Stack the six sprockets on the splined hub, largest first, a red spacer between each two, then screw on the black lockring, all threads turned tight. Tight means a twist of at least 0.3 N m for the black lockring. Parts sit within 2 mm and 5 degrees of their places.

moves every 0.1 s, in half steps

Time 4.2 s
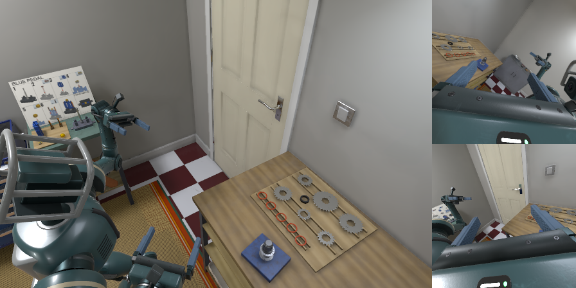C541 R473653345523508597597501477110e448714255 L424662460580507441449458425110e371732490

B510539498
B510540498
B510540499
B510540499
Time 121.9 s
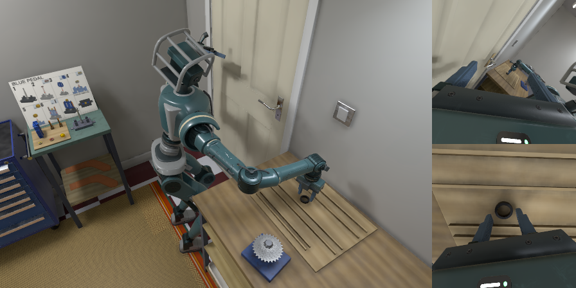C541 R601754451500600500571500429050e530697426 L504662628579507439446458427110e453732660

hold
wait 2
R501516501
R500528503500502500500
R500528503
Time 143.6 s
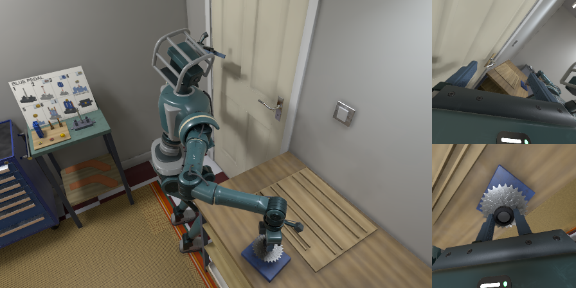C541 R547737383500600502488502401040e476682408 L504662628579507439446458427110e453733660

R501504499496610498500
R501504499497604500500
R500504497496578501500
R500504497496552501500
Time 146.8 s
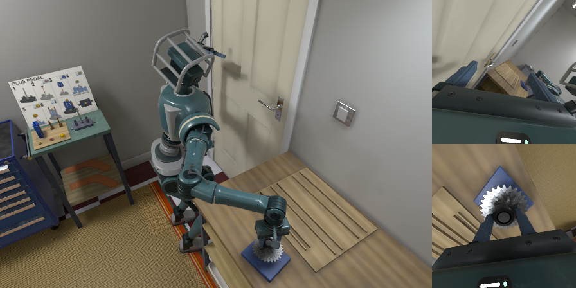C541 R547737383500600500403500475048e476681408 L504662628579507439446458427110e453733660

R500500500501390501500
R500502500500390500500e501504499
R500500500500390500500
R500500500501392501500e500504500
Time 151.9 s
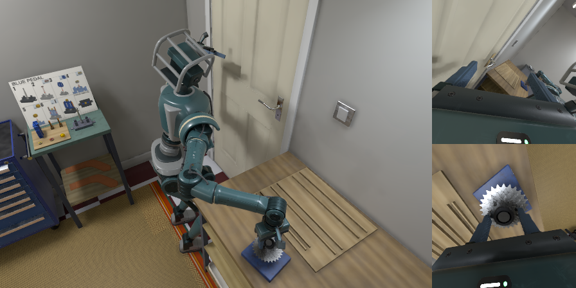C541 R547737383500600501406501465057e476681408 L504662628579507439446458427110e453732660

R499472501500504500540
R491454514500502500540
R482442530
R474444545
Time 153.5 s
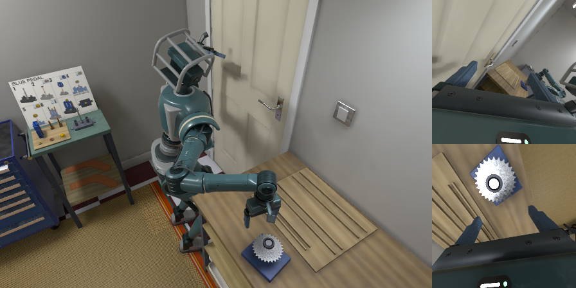C541 R539720396500600501406500466100e467678410 L504662628579507439446458427110e453733660

done
